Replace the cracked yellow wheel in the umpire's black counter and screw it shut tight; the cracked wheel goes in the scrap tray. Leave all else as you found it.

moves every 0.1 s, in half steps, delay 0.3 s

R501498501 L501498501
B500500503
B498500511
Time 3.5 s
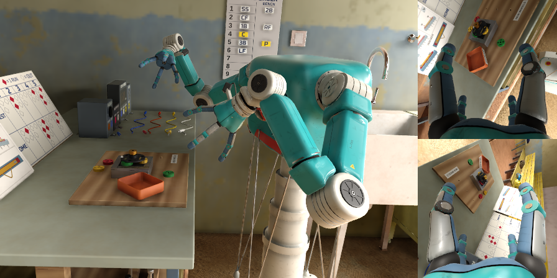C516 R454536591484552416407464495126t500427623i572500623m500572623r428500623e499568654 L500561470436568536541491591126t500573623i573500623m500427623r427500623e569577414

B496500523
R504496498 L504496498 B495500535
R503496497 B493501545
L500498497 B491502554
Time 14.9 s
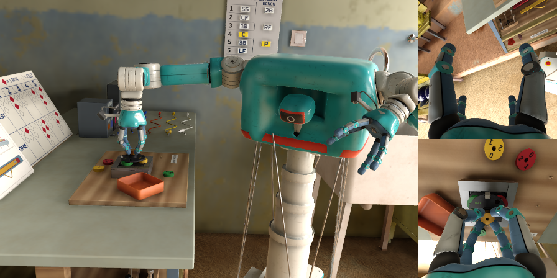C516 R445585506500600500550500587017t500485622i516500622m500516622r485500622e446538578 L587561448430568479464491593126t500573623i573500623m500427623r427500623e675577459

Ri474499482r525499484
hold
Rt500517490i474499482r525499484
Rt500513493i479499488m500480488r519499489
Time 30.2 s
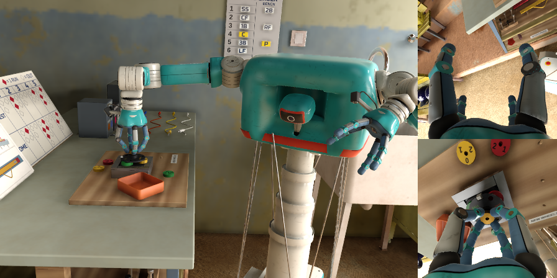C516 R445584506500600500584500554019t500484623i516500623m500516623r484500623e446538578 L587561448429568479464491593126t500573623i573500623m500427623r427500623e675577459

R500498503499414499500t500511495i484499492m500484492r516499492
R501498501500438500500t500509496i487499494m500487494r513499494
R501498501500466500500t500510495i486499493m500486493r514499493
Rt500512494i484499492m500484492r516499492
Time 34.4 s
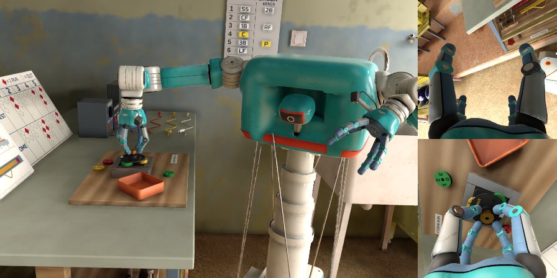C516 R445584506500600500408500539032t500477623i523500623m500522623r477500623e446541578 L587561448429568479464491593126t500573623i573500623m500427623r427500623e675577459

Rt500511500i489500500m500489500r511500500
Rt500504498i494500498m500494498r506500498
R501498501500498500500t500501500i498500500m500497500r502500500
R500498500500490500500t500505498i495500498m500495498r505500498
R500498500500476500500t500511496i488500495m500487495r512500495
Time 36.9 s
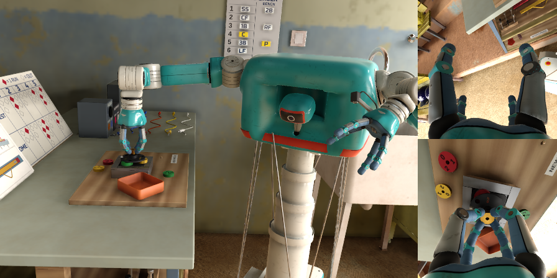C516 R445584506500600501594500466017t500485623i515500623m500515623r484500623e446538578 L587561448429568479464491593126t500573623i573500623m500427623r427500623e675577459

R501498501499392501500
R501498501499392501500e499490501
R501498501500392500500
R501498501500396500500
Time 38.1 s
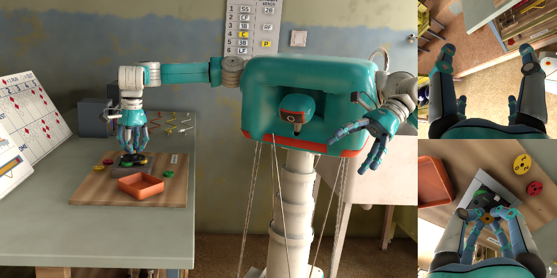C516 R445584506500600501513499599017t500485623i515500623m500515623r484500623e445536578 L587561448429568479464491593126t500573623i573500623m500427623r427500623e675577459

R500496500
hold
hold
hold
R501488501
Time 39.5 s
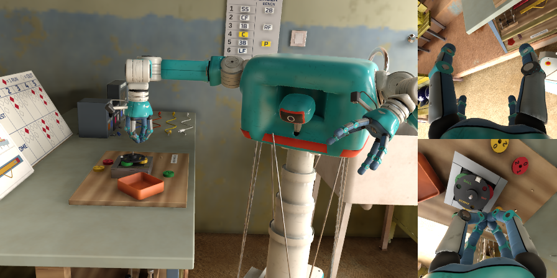C516 R448580519500600500534500594000t500493620i507500619m500506619r494500619e445531591 L587561449429568479464491593126t500573623i573500623m500427623r427500623e675577459

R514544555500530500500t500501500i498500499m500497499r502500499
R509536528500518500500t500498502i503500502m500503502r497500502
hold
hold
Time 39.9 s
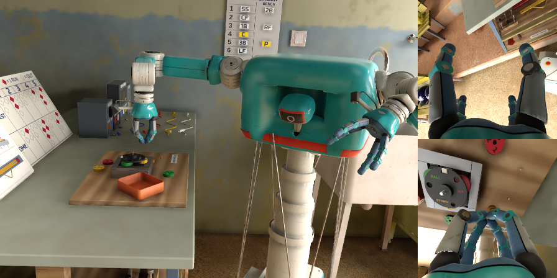C516 R451586529499600500556500583006t500490622i509500622m500509622r491500622e447528601 L587561449429568479464491593126t500573623i573500623m500427623r427500623e675577459

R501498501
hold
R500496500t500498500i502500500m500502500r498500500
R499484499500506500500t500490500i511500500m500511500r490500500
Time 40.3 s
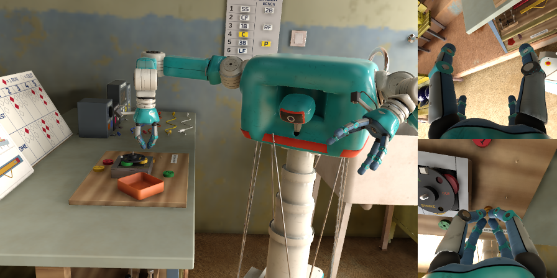C516 R451588530500600500558500581010t500488624i511500623m500511623r488500623e447529602 L587561448429568479464491593126t500573623i573500623m500427623r427500623e675577459

R498472496500512500500t500488500i512500500m500512500r488500500
R492462470500520500500m500510500
R483458437500528500500
R476470411500532500500
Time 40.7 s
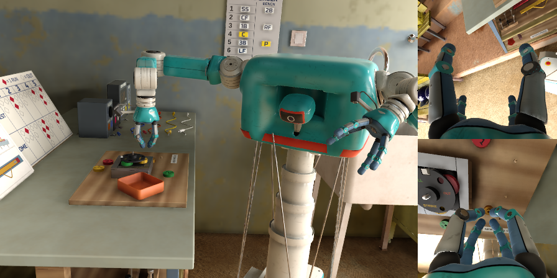C516 R451585529500600500562500579025t500480624i519500623m500519623r482500623e447528601 L587561448429568479464491593126t500573623i573500623m500427623r427500623e675577459

R475488407501532501500
R483500428501526501500
R490502455499518501500
R495502479499510501500
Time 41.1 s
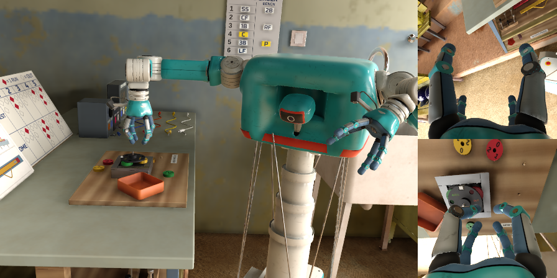C516 R447580513500600501577499563035t500476624i524500623m500524623r476500623e445534585 L587561448430568479464491593126t500573623i573500623m500427623r427500623e675577459

R497500492
R500498497500502500500
hold
hold
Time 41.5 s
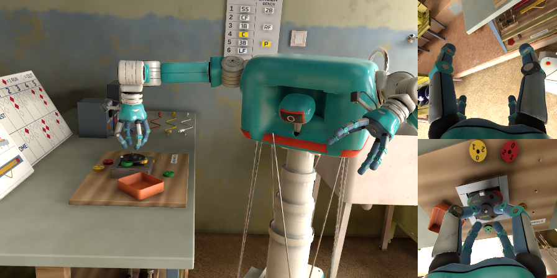C516 R445580506500600501583500556035t500476624i524500623m500524623r476500623e445536578 L587561448429568479464491593126t500573623i573500623m500427623r427500623e675577459

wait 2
R500502503
R501508501
R501518501
R501522501
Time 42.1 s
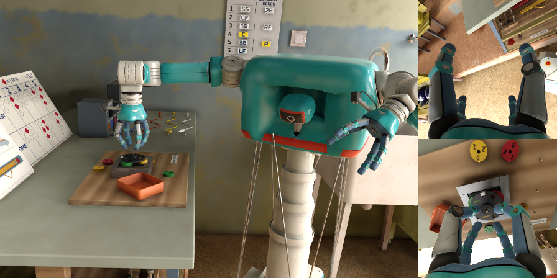C516 R445580506500600501583499556035t500476624i524500623m500524623r476500623e445536578 L587561448429568479464491593126t500573623i573500623m500427623r427500623e675577459

R501520501
R501516501
R501512501
R501508501
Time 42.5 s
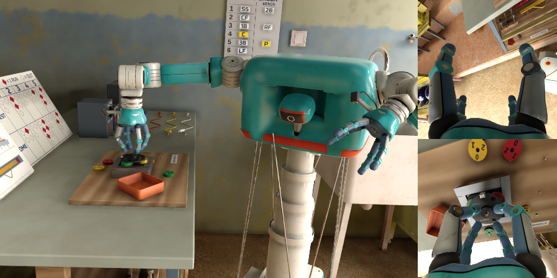C516 R445585506500600501583499556035t500476624i524500623m500524623r476500623e446538578 L587561448429568479464491593126t500573623i573500623m500427623r427500623e675577459

hold
hold
hold
R500500500t500506500i495500500m500495500r505500500
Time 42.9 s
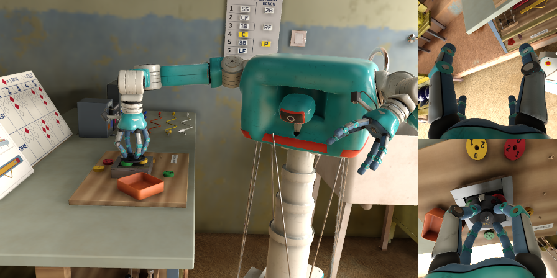C516 R445587506500600501583499556035t500476624i524500623m500524623r476500623e446539578 L587561448429568479464491593126t500573623i573500623m500427623r427500623e675577459

hold
R501500501t500506500i495500500m500495500r505500500
Rt500506500i494500500m500495500r506500500
R501498501t500506500i494500500m500495500r505500500
Rt500501500i494500500m500494500r506500500
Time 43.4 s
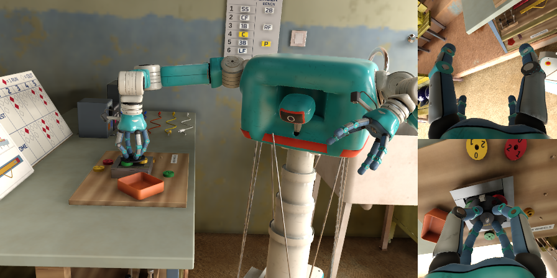C516 R445588506500600501583499556025t500481624i520500623m500520623r480500623e446539578 L587561448429568479464491593126t500573623i573500623m500427623r427500623e675577459

Rt500504498i496500498m500496498r505500498
Rt500509495i489500494m500489494r511500494
Rt500513493i484500491m500484491r516500491
Rt500513493i483500491m500483491r517500491
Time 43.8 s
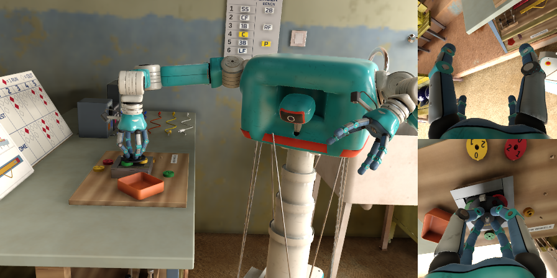C516 R445588506500600501583500556020t500483624i517500624m500517624r483500624e446539578 L587561448429568479464491593126t500573623i573500623m500427623r427500623e675577459

R501496501
R501488501
R501478501
R500468500
R501466501
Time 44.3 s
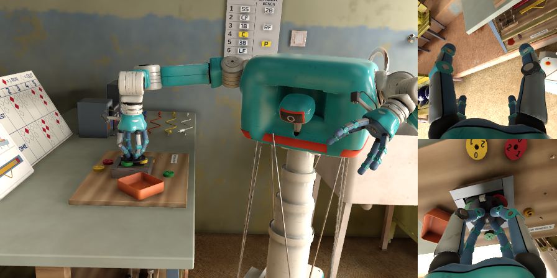C516 R445588506500600501583499556018t500485623i516500623m500516623r484500623e446539578 L587561448430568479464491593126t500573623i573500623m500427623r427500623e675577459

R512466508
R529470516
R555476533500496500500
R578488543500490500500
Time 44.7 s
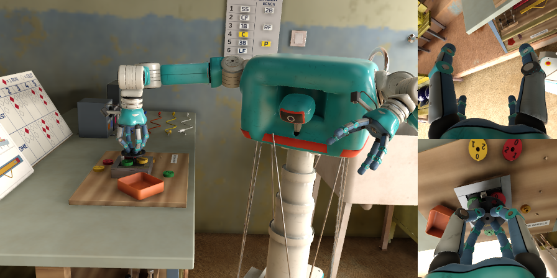C516 R446582506500600501583499556018t500485623i516500623m500516623r484500623e445536578 L587561448429568479464491593126t500573623i573500623m500427623r427500623e675577459

R588506550499486499500
R585526550499482499500e501500531
R569556541501480499500e501514523
R546576527501480499500
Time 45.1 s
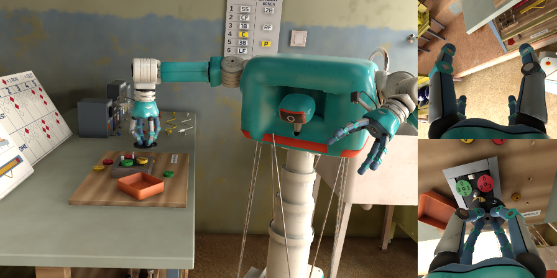C516 R458579513499600500580500560018t500485623i516500623m500516623r484500623e445535585 L587561448429568479464491593126t500573623i573500623m500427623r427500623e675577459

R526572513501482499500
R510554507500488500500
R503534503499494499500
R500518500
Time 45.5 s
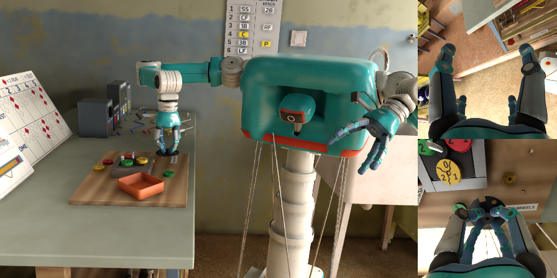C516 R471592520500600501571500570018t500485623i516500623m500516623r484500623e446540588 L587561448430568479464491593126t500573623i573500623m500427623r427500623e675577459

R500508500
hold
hold
hold
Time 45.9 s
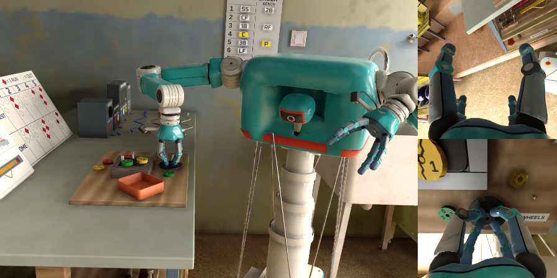C516 R472599521500600500568499573018t500485623i516500623m500516623r484500623e446542588 L587561448429568479464491593126t500573623i573500623m500427623r427500623e675577459

Rt500506497i491500496m500491496r509500496
R500494500t500500499i499500500m500499500r501500500
Rt500499500i501500500m500501500r499500500
R500494503t500498500i503500500m500503500r497500500
R500486503t500497500i504500500m500504500r496500500
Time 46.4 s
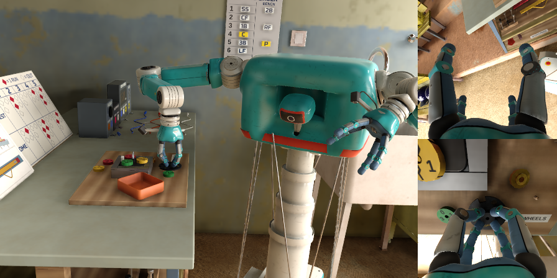C516 R472599521500600500568499573020t500484623i516500623m500517623r483500624e446542588 L587561448429568479464491593126t500573623i573500623m500427623r427500623e675577459

R500470500t500493500i507500500m500507500r493500500
R496446496m500505500r495500500
R487428490
R463428476501500501500
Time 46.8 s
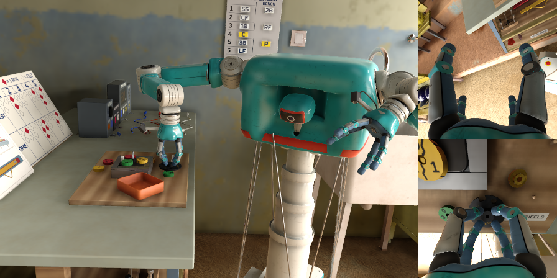C516 R471596521500600500568499573028t500480623i521500624m500521624r479500624e446541588 L587561448429568479464491593126t500573623i573500623m500427623r427500623e675577459

R441440458
R428466448500500500500
R428488448
R447500463
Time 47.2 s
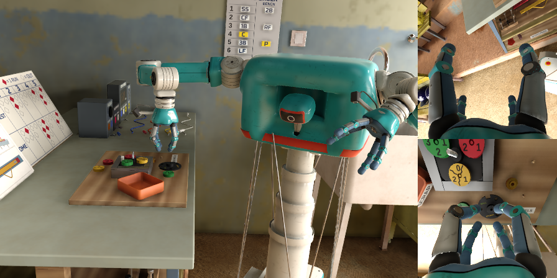C516 R464582515500600501568499573035t500476623i525500624m500524624r476500624e445535585 L587561449429568479464491593126t500573623i573500623m500427623r427500623e675577459

R470504480
R487502490
R496500496
hold
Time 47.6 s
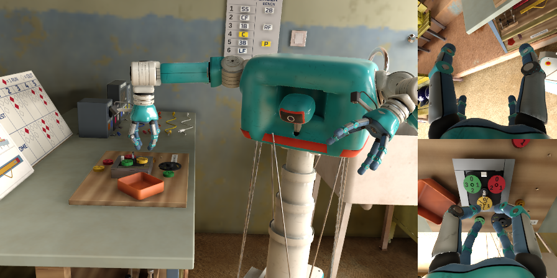C516 R453581507501600501568499573035t500476623i525500624m500524624r476500624e445536579 L587561448430568479464491593126t500573623i573500623m500427623r427500623e675577459

hold
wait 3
R499504501
R501512501
R503524503
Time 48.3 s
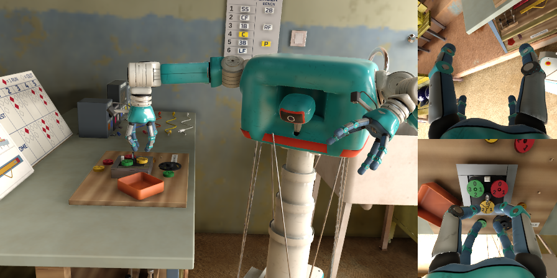C516 R452582506500600501568499573035t500476623i525500624m500524624r476500624e446537578 L587561448429568479464491593126t500573623i573500623m500427623r427500623e675577459

R503532503
R501528501
R501522501
R501516501
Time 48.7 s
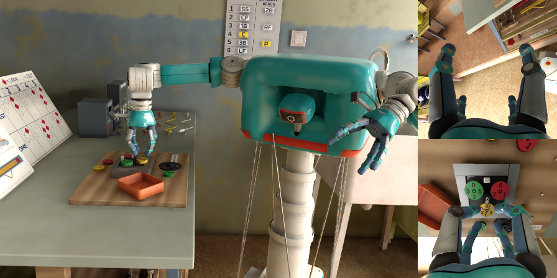C516 R452587507500600501568499573035t500476623i525500624m500524624r476500624e446539579 L587561448429568479464491593126t500573623i573500623m500427623r427500623e675577459

R501510501
R500504500
hold
hold
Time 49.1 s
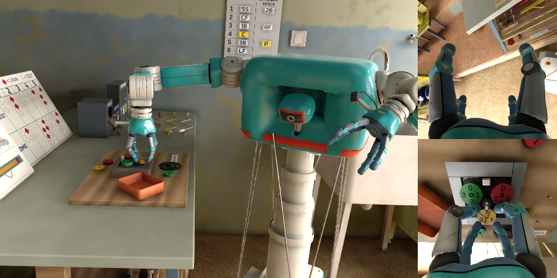C516 R452591507500600501568499573035t500476623i524500624m500524624r476500624e446541579 L587561448429568479464491593126t500573623i573500623m500427623r427500623e675577459

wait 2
R501498501t500506500i495500500m500494500r506500500
R501500501
Rt500501500i494500500m500494500r506500500
Rt500504498i495500498m500495498r506500498
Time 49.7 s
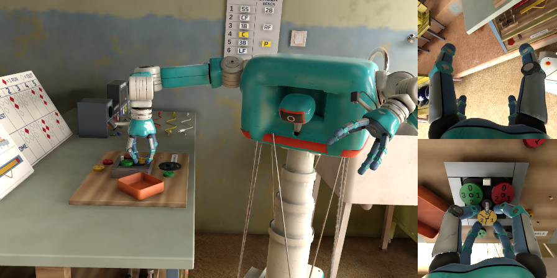C516 R452591507500600501568499573033t500477624i523500623m500523624r477500624e446541579 L587561448429568479464491593126t500573623i573500623m500427623r427500623e675577459

Rt500509496i488500495m500489495r512500494
Rt500514493i483500491m500483491r518500490
Ri482500491m500483491
Rt500513494m500484492
Rr517500492
hold
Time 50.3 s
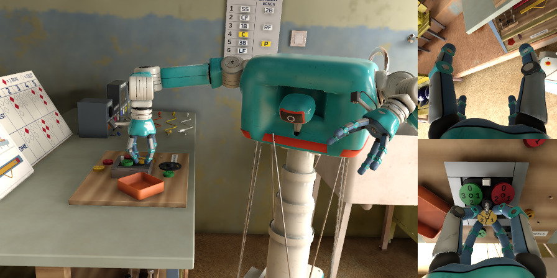C516 R452591507500600501568499573029t500478623i521500623m500520623r479500623e446541579 L587561448429568479464491593126t500573623i573500623m500427623r427500623e675577459

R501496501
R501488501
R501476501500502500500
R501462499499508501500
R501452490499514501500
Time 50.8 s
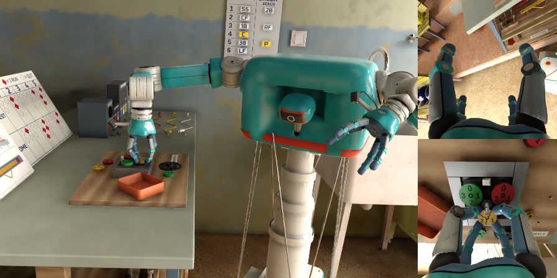C516 R452591507500600501568499573028t500478623i521500623m500520623r480500623e446541579 L587561448429568479464491593126t500573623i573500623m500427623r427500623e675577459

R502456474500522500500
R506466459501530499500
R509480447500534500500
R508490442500534500500
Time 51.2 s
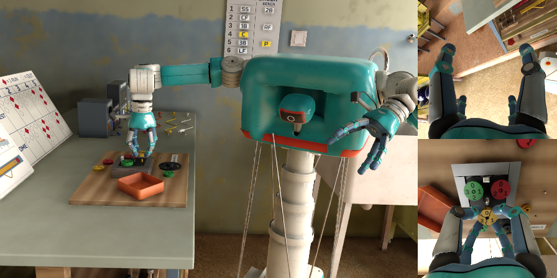C516 R452583505500600500574500568028t500478623i521500623m500520623r480500623e446538576 L587561449429568479464491593126t500573623i573500623m500427623r427500623e675577459

R507496440501532501500i483499492r517499493
R508498439500532500500i483499492r517499493
R510502440499532501500i483499492r517499493
R508506442499534501500i483499492r517499492
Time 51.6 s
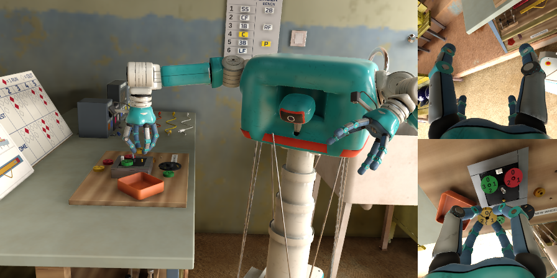C516 R454580493500600501588499548028t500478623i521500623m500520623r480500623e449539563 L587561448430568479464491593126t500573623i573500623m500427623r427500623e675577459

R508514445500534500500i483498492r517498492
R507520449500532500500i483498492r517498492
R505524466499524501500i483498492r517498492
R504522484499516501500i483498492r517498492
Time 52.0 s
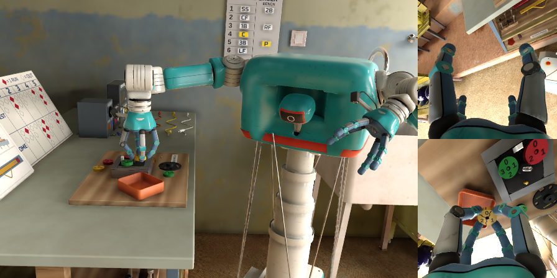C516 R455581480500600501597500524028t500478623i521500623m500520623r479500623e454540550 L587561448430568479464491593126t500573623i573500623m500427623r427500623e675577459

R501516496500510500500i483498492r517498492
R500508500i483498492m501485493r517498492
Ri483498492m501485493r517498492
Ri483498492m501485493r517498492
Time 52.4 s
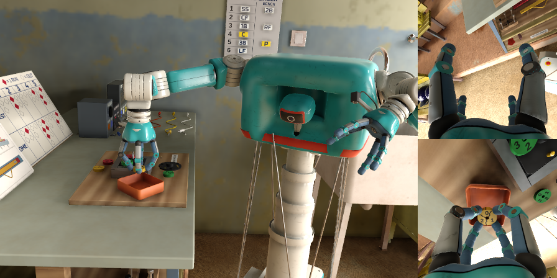C516 R456587474500600501600500508028t500478623i521500623m500520623r480500623e457543546 L587561448430568479464491593126t500573623i573500623m500427623r427500623e675577459

Ri483498492m501485493r517498492
Ri483498492m501485493r517498492
Ri483498492m501485493r517498492
Ri483498492m501485493r517498492
Ri483497492m501485493r517497492
Ri483497492m501485493r517497492
R501498501i483497492m501485493r517497492
R504504498500502500500i483497492m501485493r517497492
R506512497i483497492m501485493r517497492
